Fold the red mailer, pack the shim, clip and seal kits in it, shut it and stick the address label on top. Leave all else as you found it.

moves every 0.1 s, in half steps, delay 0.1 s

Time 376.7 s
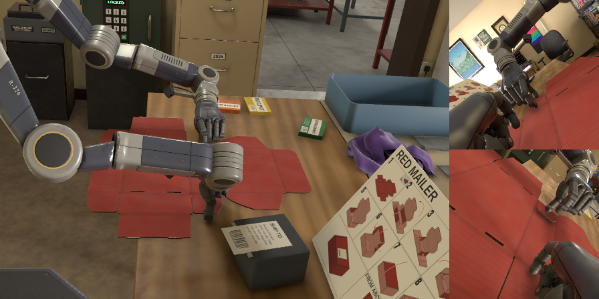C529 R504667484499599510490490599036t516514607i514586611m506544575r490540566l478539560e438610435 L500660534506583445491556583030t517484608i516422607m506456574r490460566l479461560e426614586

R497500509m500500497r500500497l501500498 Lt496504499
R497496509i501492499m500500497l501500497
R499490510m500500497r500500497
R497484511m500500497r500501498l500500498
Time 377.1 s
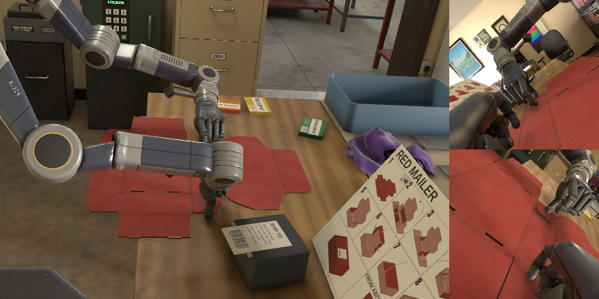C529 R504666484499599510490490599030t516515608i515577611m506544572r490540564l479539557e438610435 L500660534506583445491555583031t516485608i516422607m506456574r490460566l479461560e425614586

R497478514t500506498i500498500m500500497r500501498l500501498 Lt496503499
R496470518t500507498m500500497r500501498
R495462528503500500500t500508498i500497499r500501498l500501498
R497458535507500501500i501497497m500500498r500501498
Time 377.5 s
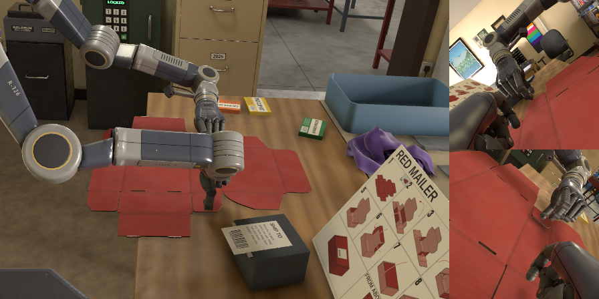C529 R504661487499599511490489599025t516519607i516575611m506544568r490541561l479540555e438610434 L500660534506583445491555583031t515485608i516422607m506456574r490460566l479461560e425614587

R498458540514500503500t500495500i500504496m500500506r500499505l500499505
R498462545523500502500t500493501 Lt498503498
R497474552528500502500t500494501m500500506r500499505
R497484558530500504500e502508518 Lt499503498
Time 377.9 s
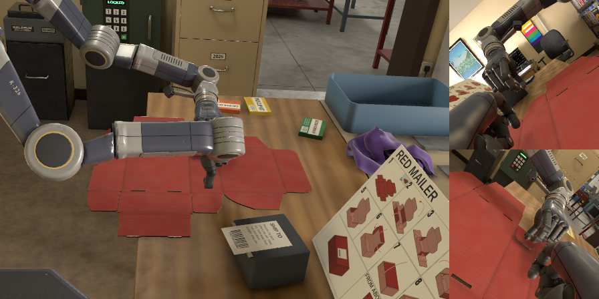C529 R503652497498597524490476597029t516517607i516578607m506544573r490540565l478539559e439610436 L500660534506583445491555583030t515485607i516422607m506456574r490460566l479461560e425614587

R497496558533500504500m500500501
R497508558533500504500
R497526552531500502500
R497540544528500502500
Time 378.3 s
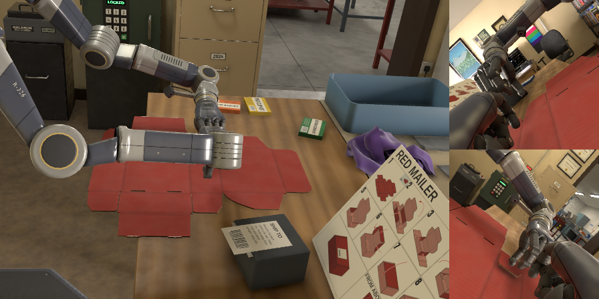C529 R502652510495589546491454588030t516516607i516578607m506544574r490540566l478539560e439613441 L500660534506583445491555583030t515485607i516422607m506456574r490460566l479461560e425614587

R495548531520500502500 Lt500503499
R496548521510500501500
R499530510
hold
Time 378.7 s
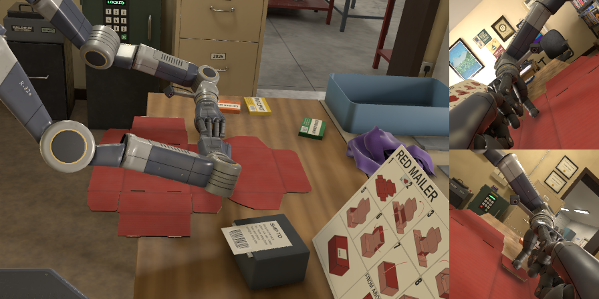C529 R502661517494582557492443582030t516515607i516578607m506544574r490540566l478539560e440614449 L501660534507583445491555583030t515485607i516422607m506456574r490460566l479461560e425614587

R499506499500500500500
hold
R500498500
R501462496490500499500t499499500
R501422487479500499500
